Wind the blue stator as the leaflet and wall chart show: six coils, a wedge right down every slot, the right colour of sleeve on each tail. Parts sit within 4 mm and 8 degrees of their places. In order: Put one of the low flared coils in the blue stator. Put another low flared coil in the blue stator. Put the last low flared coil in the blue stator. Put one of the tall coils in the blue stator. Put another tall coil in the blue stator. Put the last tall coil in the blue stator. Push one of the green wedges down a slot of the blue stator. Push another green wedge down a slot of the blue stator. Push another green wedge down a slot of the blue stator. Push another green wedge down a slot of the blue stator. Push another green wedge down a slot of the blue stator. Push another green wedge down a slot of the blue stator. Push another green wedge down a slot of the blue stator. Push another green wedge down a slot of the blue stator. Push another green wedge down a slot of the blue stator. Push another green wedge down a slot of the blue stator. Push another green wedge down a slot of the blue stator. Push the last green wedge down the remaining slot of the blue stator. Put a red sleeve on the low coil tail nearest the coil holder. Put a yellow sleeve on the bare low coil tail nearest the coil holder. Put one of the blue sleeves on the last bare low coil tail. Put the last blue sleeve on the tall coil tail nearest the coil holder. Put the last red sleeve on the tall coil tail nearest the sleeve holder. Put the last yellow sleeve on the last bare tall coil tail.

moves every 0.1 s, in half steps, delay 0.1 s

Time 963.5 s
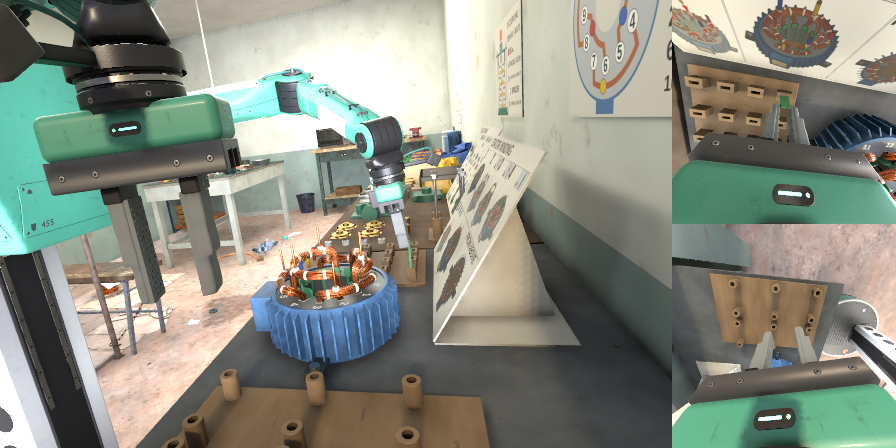C514 R468527317501600500400501496032e385471274 L529560437514599497475500403014e478473516

L498402502500520500500e492460508
L496406501500532500500e492466510
L496412499500538500500e492472510
L495420495500540500500e493472503
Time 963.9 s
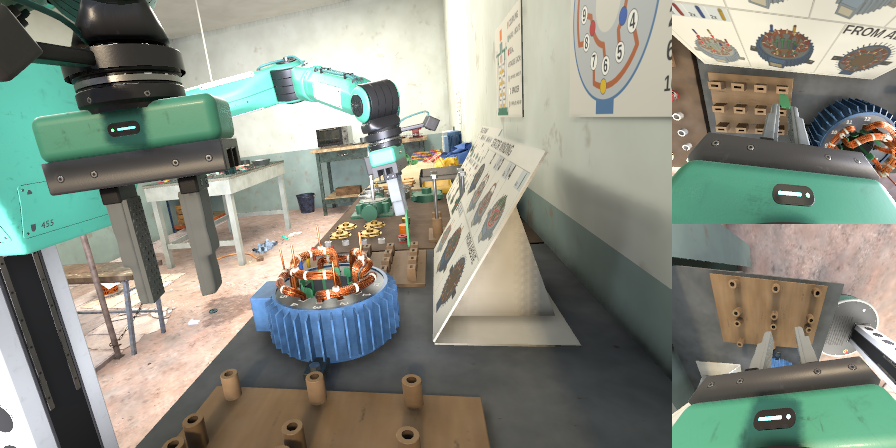C514 R468527317501600500400501496032e385471274 L529542437514599495462500407014e476465519

L488430487500540500500
L480442479500540500500
L472456469500540500500
L464470459500540502500
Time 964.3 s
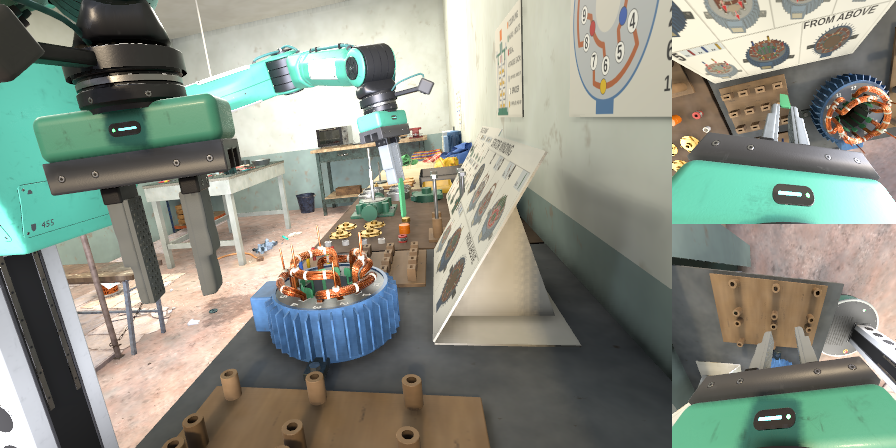C514 R468527317501600500400501496032e385471274 L527527434511599491437500422014e474460520

L454484447500540500500e509496467
L448494439500540500500e510498463
L444498437500540500500e511500459
L443500434498540502500e512504455
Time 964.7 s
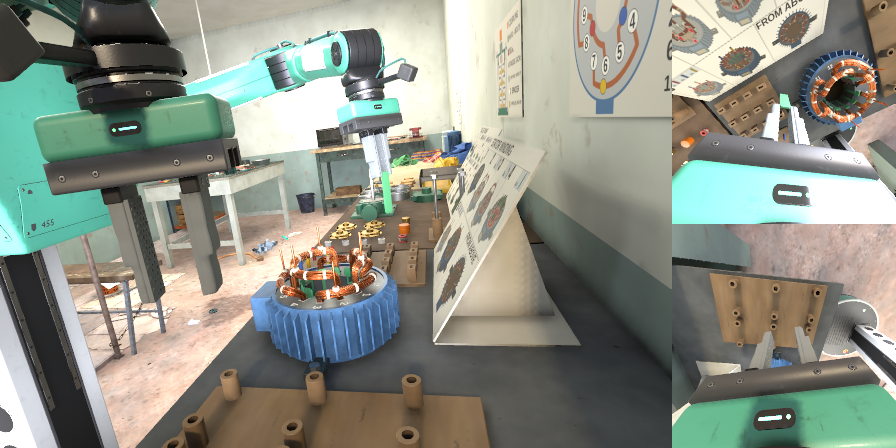C514 R468527317501600500400501496032e385471274 L518523424508599489417500444014e475458515

L443500434498538500500
L443500434500540500500
L442500436500540500500
L442502436498540500500
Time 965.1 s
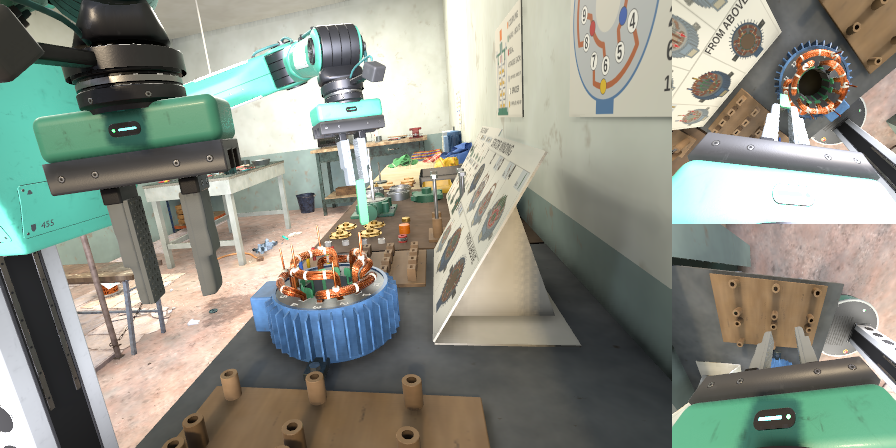C514 R468527317501600500400501496032e385471274 L505524408503599487404500474014e478459503

L443500434498540500500e508506446
L444502437500540500500e505502438
L449508442500540500500
L457522454500538500500
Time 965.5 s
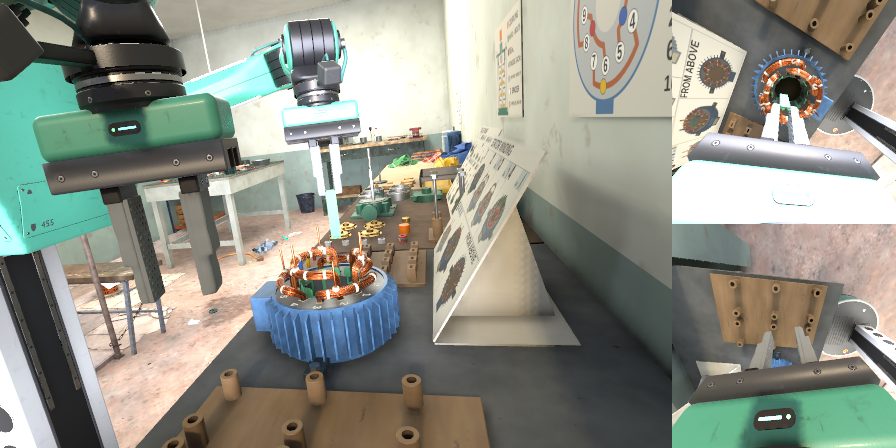C514 R468527317501600500400501496032e385471274 L495524395500599486400500499014e479459495

L473544474498532502500
L489562494498526500500
L497562503498514500500e506534489
L497546503
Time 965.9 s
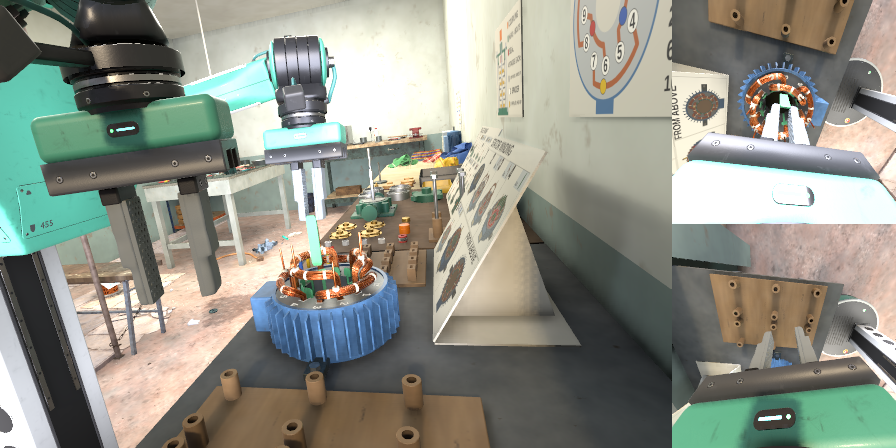C514 R468527317501600500400501496032e385471274 L489533388496599486403499523014e480466488

L498530502500500500500
L498520502
L500508502
L499502504
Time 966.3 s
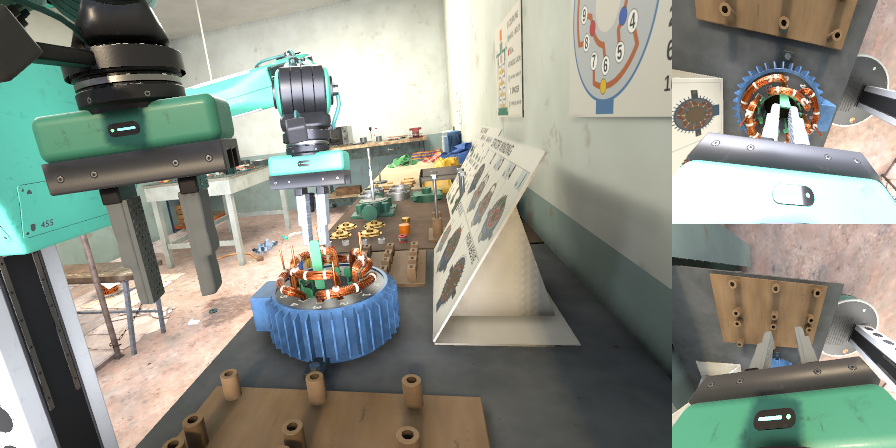C514 R468527317501600500400501496032e385471274 L489541388496599487403499525014e481469487

hold
hold
hold
L498506502
L498514502
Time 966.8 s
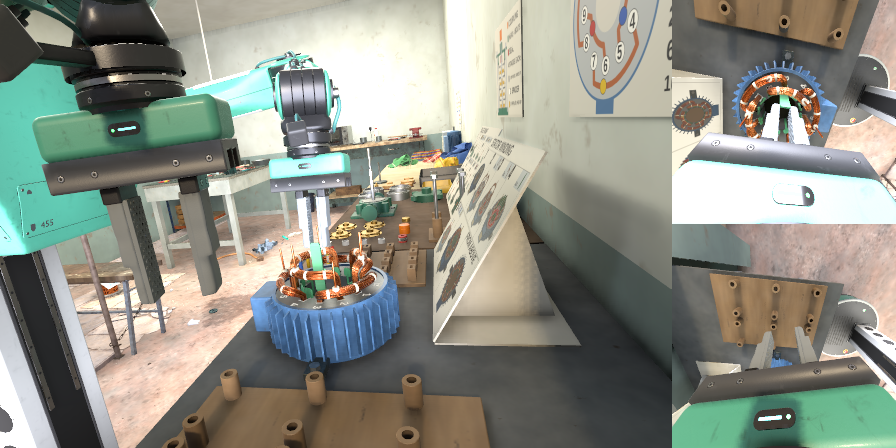C514 R468527317501600500400501496032e385471274 L489542388496599487403499525014e481470487

L497518503
L498516502
L498510502
hold
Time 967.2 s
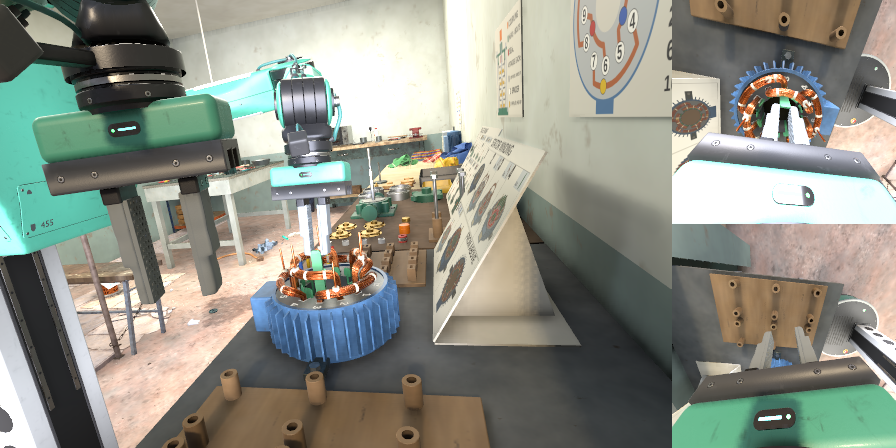C514 R468527317501600500400501496032e385471274 L489545388496599486403499525014e481472487

hold
hold
L497508503
L499522504
L499538504
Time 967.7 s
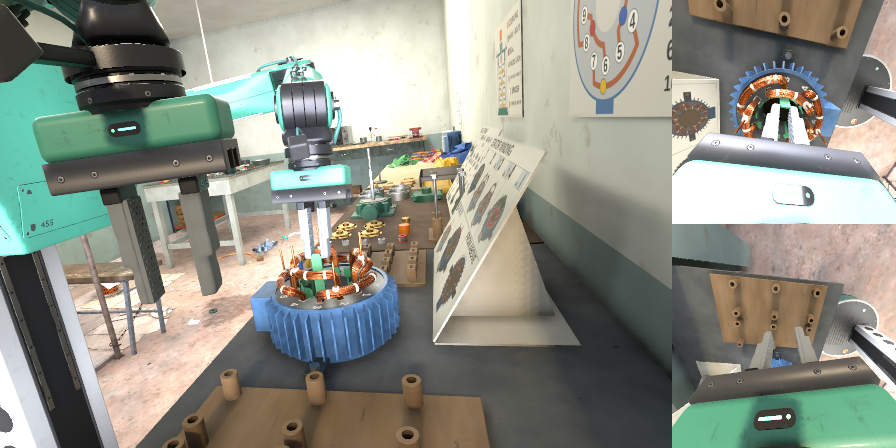C514 R468527317501600500400501496032e385471274 L489546388496599486403500525014e481473487

L498546502500502500500
L497544503e501520488
Re506498501 L499534504e498516491
L499516504502500502500
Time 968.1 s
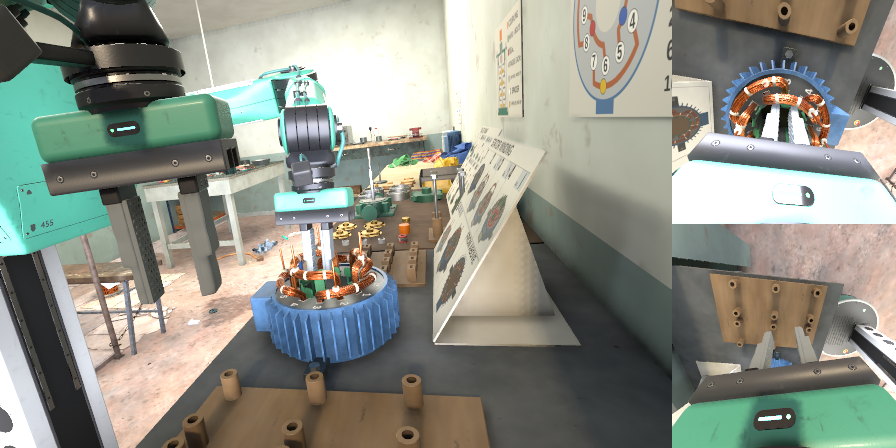C514 R468527317501600500400501496032e385471274 L489555388496599486403500526014e481477486

hold
hold
hold
L497498503500500500510
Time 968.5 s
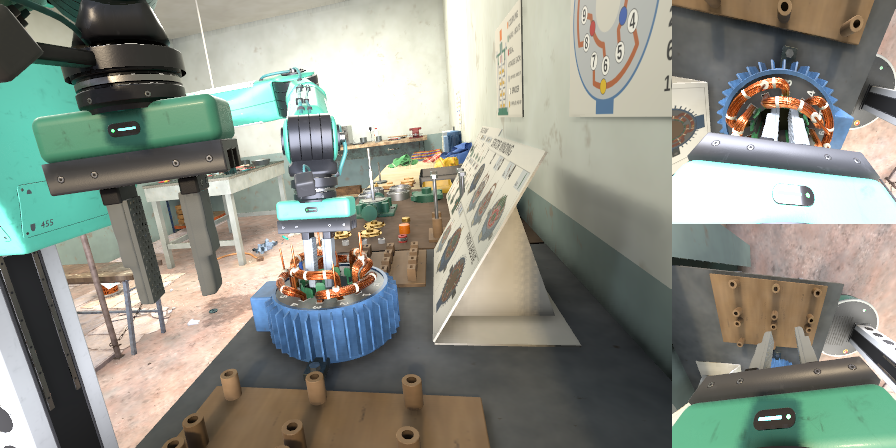C514 R468527317501600500400501496032e385470274 L489557388495599487403499526014e482478486

L497498503500500500507
L499494504
L499480504
L501460504
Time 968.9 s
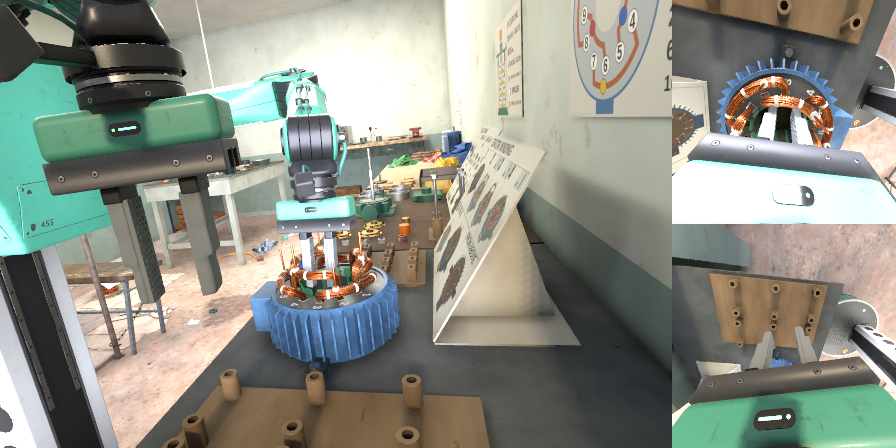C514 R468527317501600500400501496032e385470274 L489557389495599487403499526021e482478486

L500430508500498498500
L501404513500494498500e495448513
L500394516502482500500e492438517
L501406523502468500500e492446519
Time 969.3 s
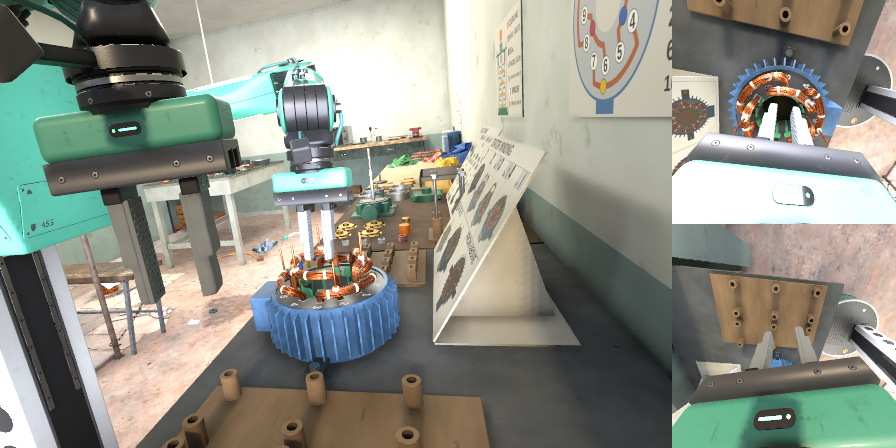C514 R468527317501600500400501496032e385470274 L489541390496599487403499522021e481468489

L498442545504460499500e492460537
L493480568504460501500e492474556
L490508590504460501500
L488522600504460501500
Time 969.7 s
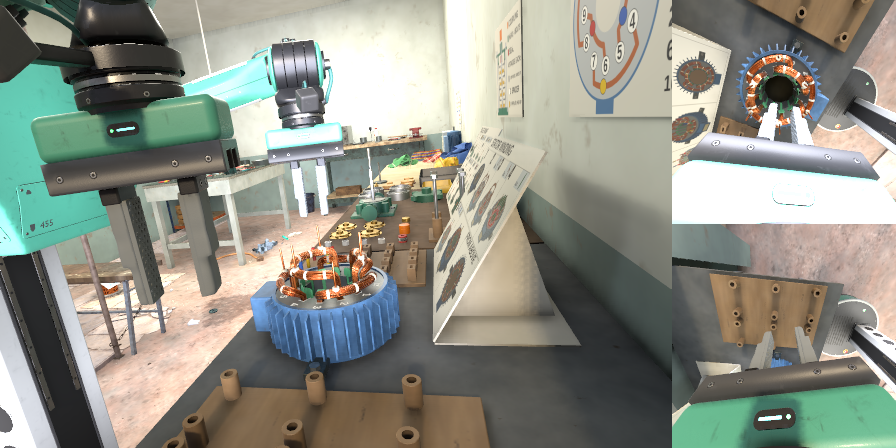C514 R468527317501600500400501496032e385470274 L489532400500599489400499494021e479461501

L486528599504460501500
L486528599504460501500e482502580
L486528599504462501500e479500577
L486528601503462503500e475504578
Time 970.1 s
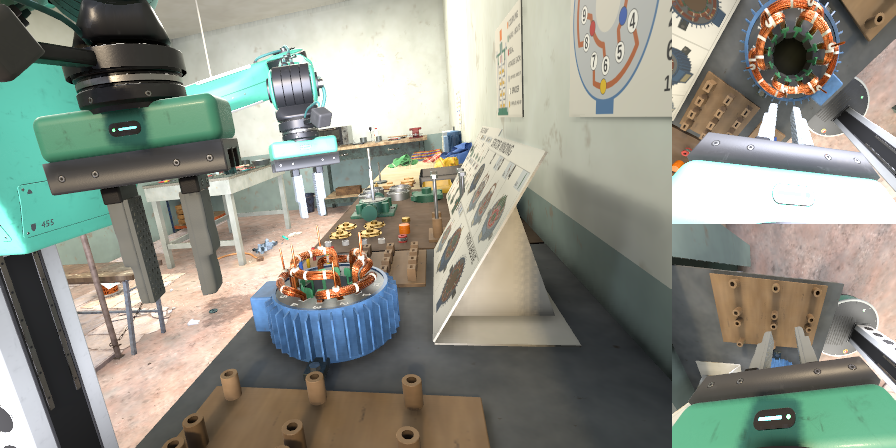C514 R468527317501600500400501496032e385470274 L487537419502600491405500469021e476461514

L486528601503460503500
L486528599503460503500
L486528601503460503500
L486528601503460503500
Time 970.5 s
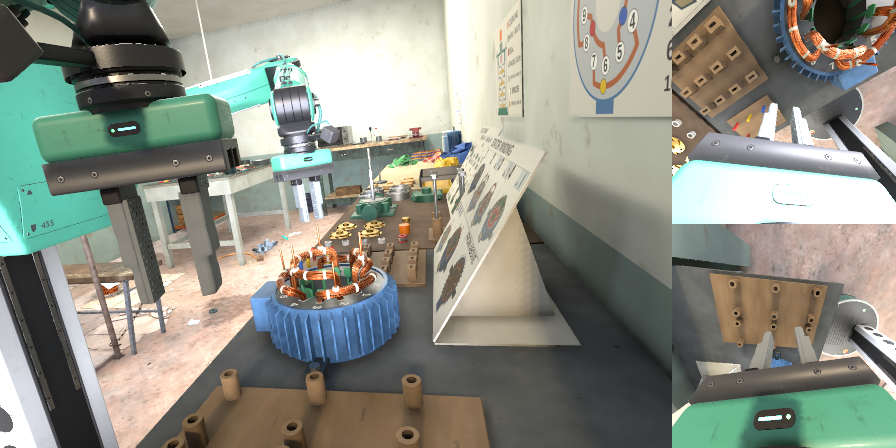C514 R468527317501600500400501496032e385470274 L484543439503600494418499443021e470463532

L486528599503460503500e457514573
L485528597503460503500
L486528599503460503500
L484530599503462503500
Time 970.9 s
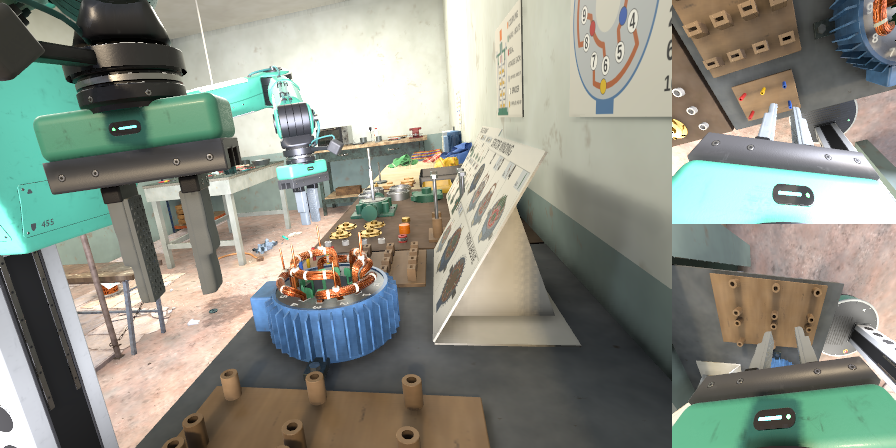C514 R468527317501600500400501496032e385470274 L482549460503600497438499422021e460466549

L485530595503462503500
L487536585503462503500e450522550
L492552556503464503500e476520525
L495566523502472502500e505524497
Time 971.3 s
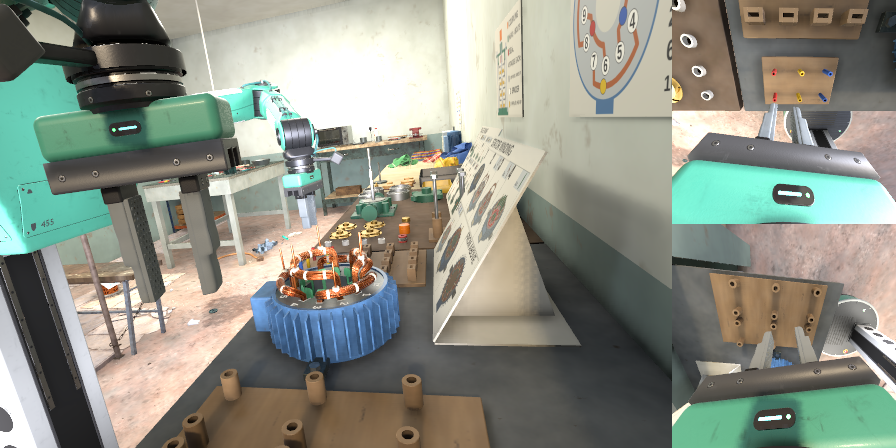C514 R468527318501600500400501496032e385470274 L479556480501600499463500407021e448472564

L497562505502484502500e517520487
L500546500
L498530500
L496518499e504516499
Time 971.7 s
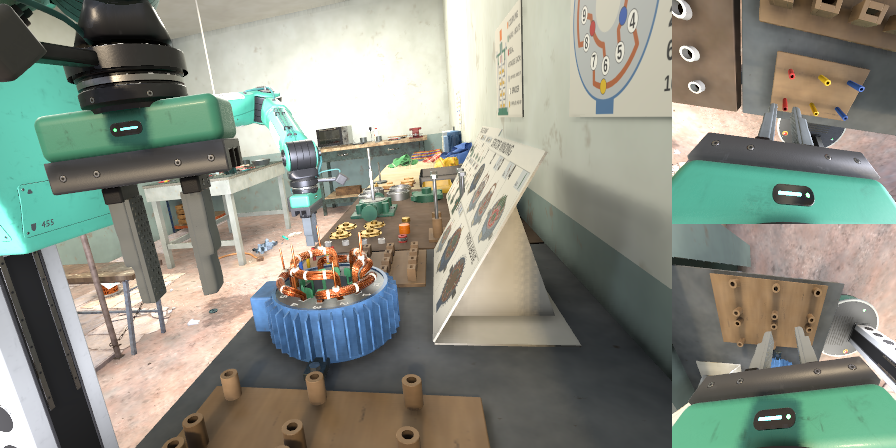C514 R468527317501600500400501496032e385470274 L479569483500600500475500403021e449476563

L498508502e500518502
Le497516505
L500500500
hold
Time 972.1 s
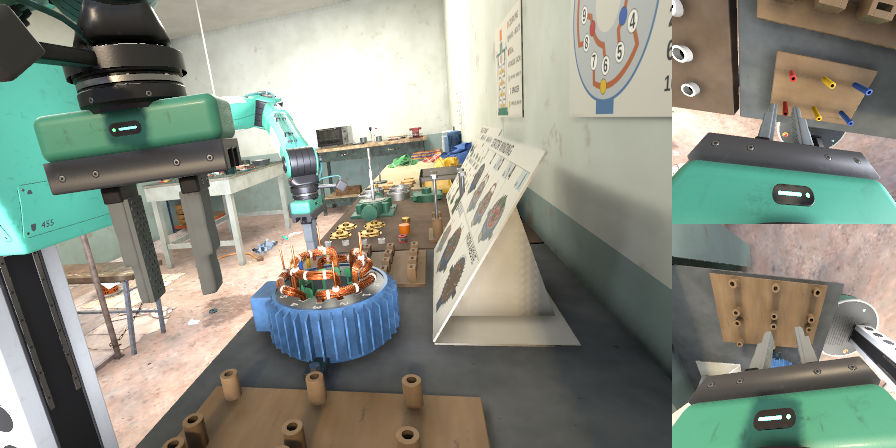C514 R468527318501600500400501496032e385470274 L479572483500600500475500403021e449479564

hold
hold
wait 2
L498498500500500500479
hold
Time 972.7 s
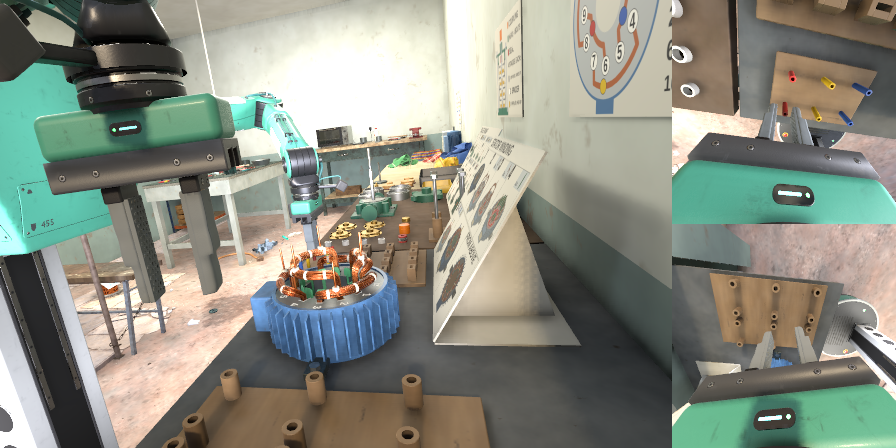C514 R468527318501600500400501496032e385470274 L479572483500600500475500403017e449480564

hold
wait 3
L498496502
L498494500
L498474500
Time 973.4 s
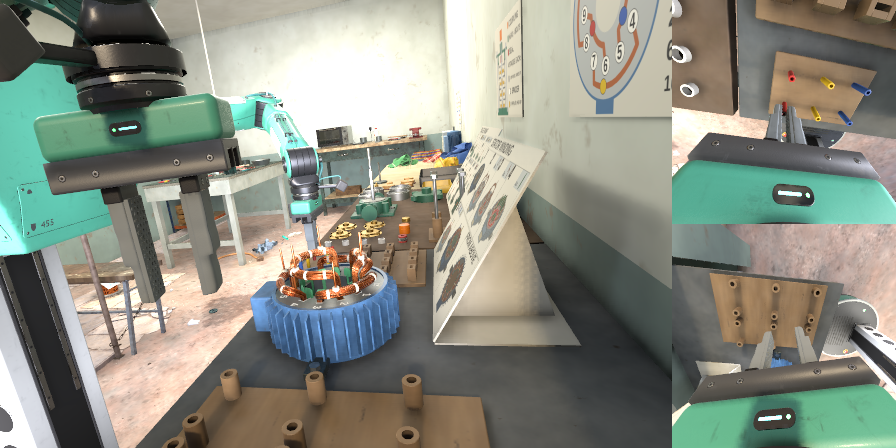C514 R468527317501600500400501496032e385470274 L479571483500600500475500403007e449480564

L498444500
L497414497
L497394497e483464513
L501398478e506460489
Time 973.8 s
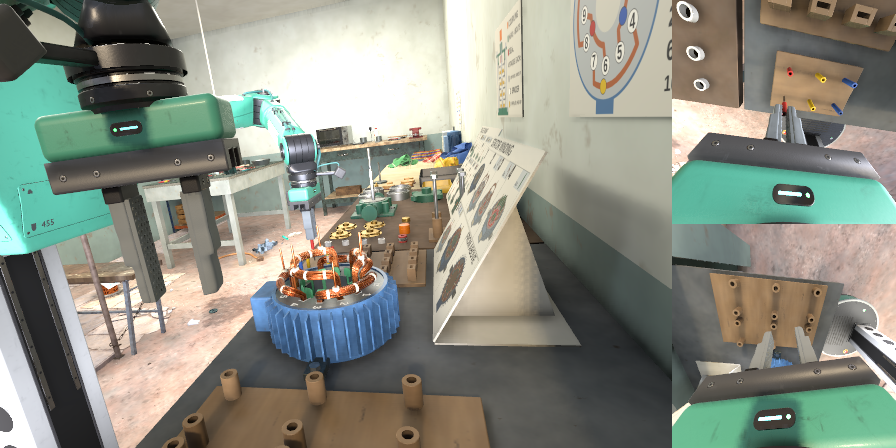C514 R468527318501600500400501496032e385470274 L479561483500600500475500403007e447477566

L508418444e540464458
L513442413e566464431
L515460395e577466410
L516470389e575468402
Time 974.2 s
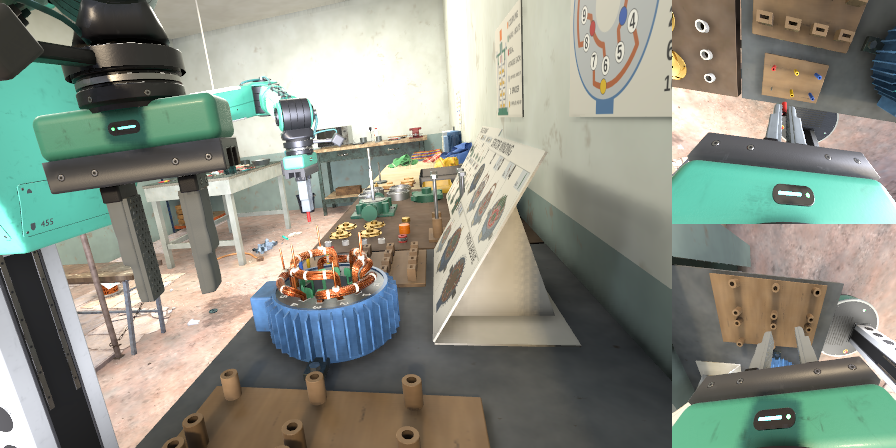C514 R468527318501600499400501496032e385470274 L481544472500600500475500403007e453469559

L514472388500500500500
L514472390500500500500
L516474391
L516474389
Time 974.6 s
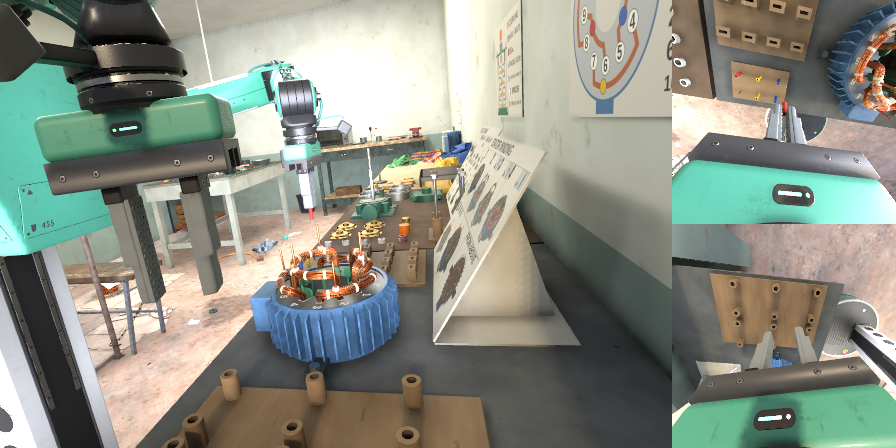C514 R468527317501600500400501496032e385470274 L484538449499600501475501403007e467463538

L516474391500500500500e540484392
L516472391e533482388
L516472391500500500500e526488391
L516472391e520492390
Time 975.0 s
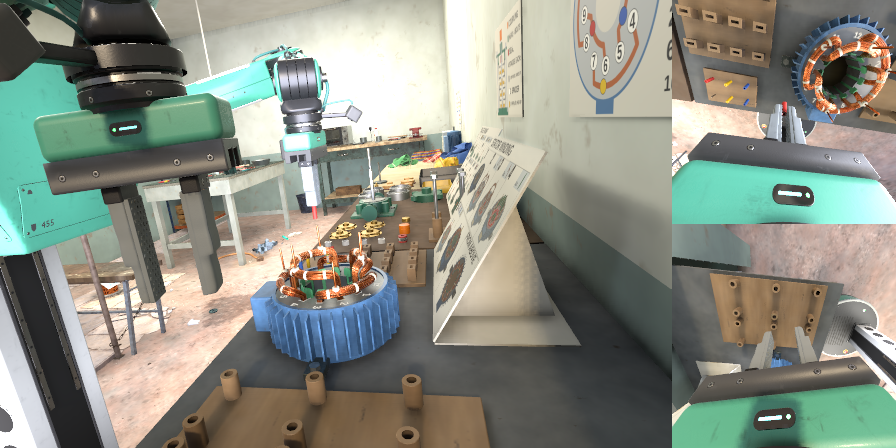C514 R468527317501600500400501496032e385470274 L488532425499600502475502403007e475459515

L516472391e514494388
L516472389e508498387
L515474393500500500500e502502390
L517474393e496504387
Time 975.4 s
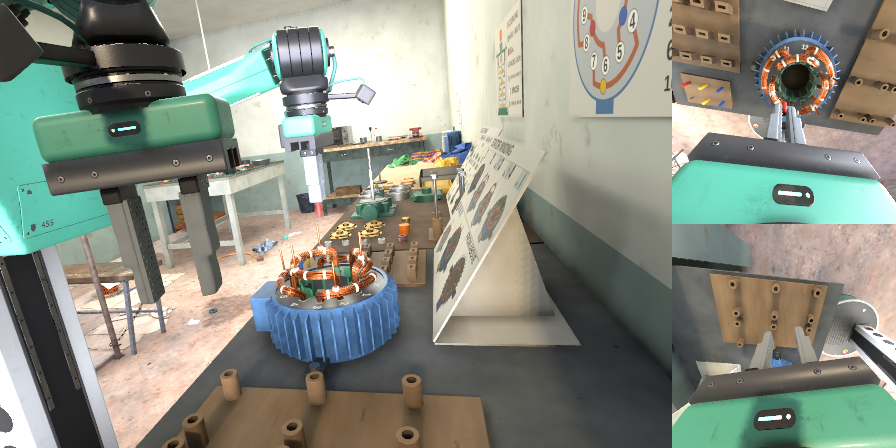C514 R468527317501600500400501496032e385470274 L491527402498600502475502403007e478457492

L517474395e490506387
L513494415498500500500e490514408
L507528450
L503552484
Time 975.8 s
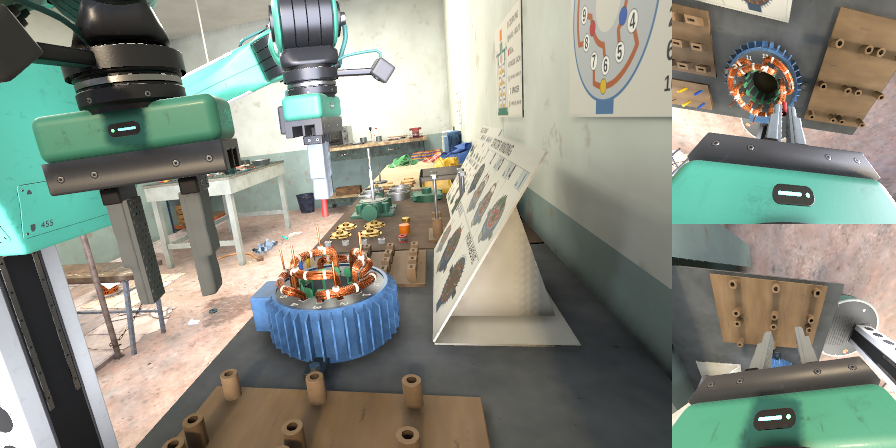C514 R468527317501600500400501496032e385470274 L494523380498600503475502403007e477458470

L500552500
L499538504
L497524503500500500500
L497512503
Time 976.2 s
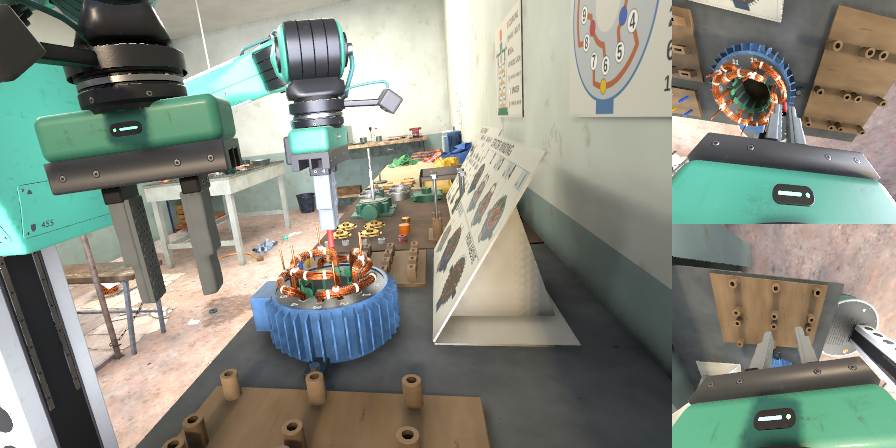C514 R468527317501600500400501496032e385470274 L495533377498600502475502403007e477464467

L498506502
hold
hold
L499498504
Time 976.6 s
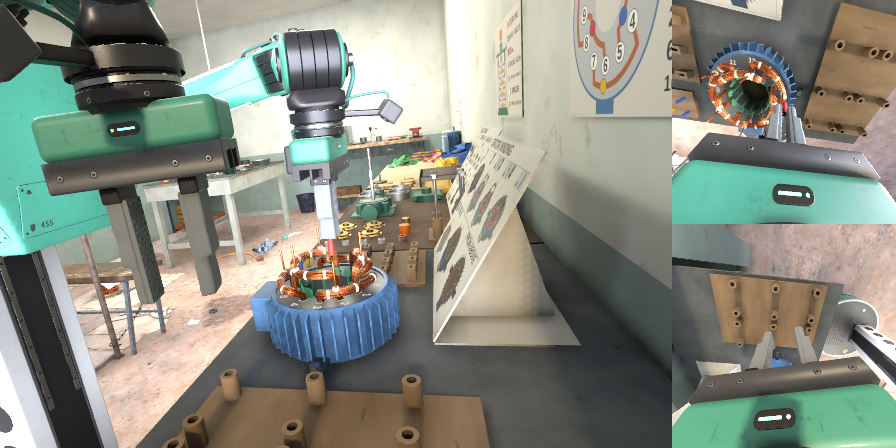C514 R468527317501600500400501496032e385470274 L495535377498600502475502403007e477466467

hold
hold
L499502504
L499504504
L498504502
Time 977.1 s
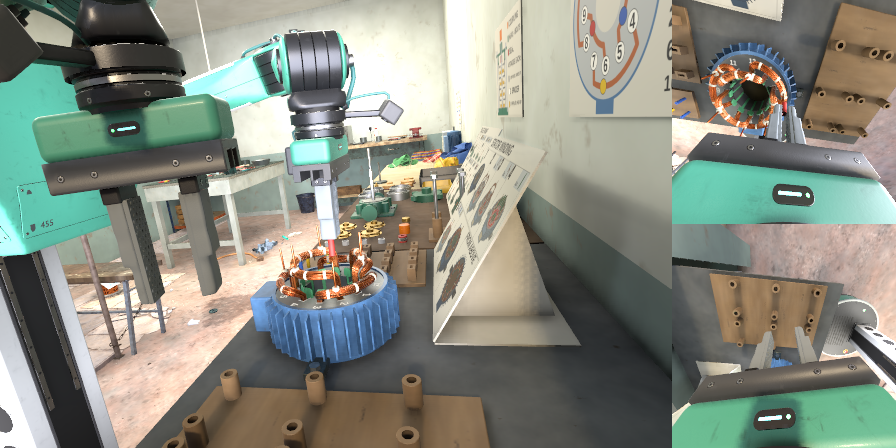C514 R468527317501600500400501496032e385470274 L495536377498600502475502403007e478466467

L498500502
hold
hold
L497502503500500498500
L495508505
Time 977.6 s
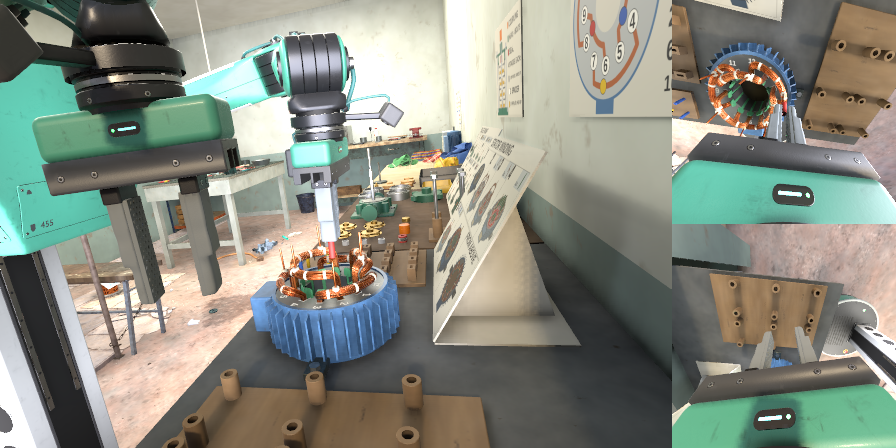C514 R468527317501600500400501496032e385470274 L495536377498600503475502403007e478466467

L495514505
L497514503e500506492
L499508504
hold
